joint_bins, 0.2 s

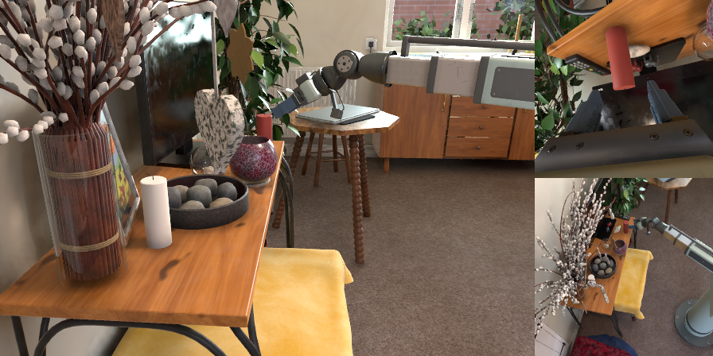R joints 29 92 79 79 9 -38 -11, 790 -388 141, 76 -31 -57, 38 93 0, 68. Camera 723 825 377, 9 -94 -34, -100 -9 -1

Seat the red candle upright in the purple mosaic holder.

128 126 133 133 128 130 128 185
